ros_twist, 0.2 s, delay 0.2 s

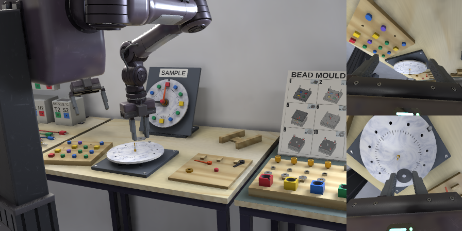R 348 59 102, -1 -1 -100, 96 -29 0, 34. L 369 379 143, -14 -53 -84, 97 -26 0, 110. Base. Camera -530 -1083 571, 65 71 -27, 73 -68 -7

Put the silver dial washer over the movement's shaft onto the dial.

right_twist: {linear: {x: -0.002, y: 0.025, z: -0.015}, angular: {x: -0.02, y: 0.01, z: 0.03}}
right_gripper: {position: 0.000}
left_twist: {linear: {x: 0.000, y: 0.000, z: 0.000}, angular: {x: 0.00, y: 0.00, z: 0.00}}
left_gripper: {position: 0.110}
cmd_vel: {linear: {x: 0.000, y: 0.000}, angular: {z: 0.00}}
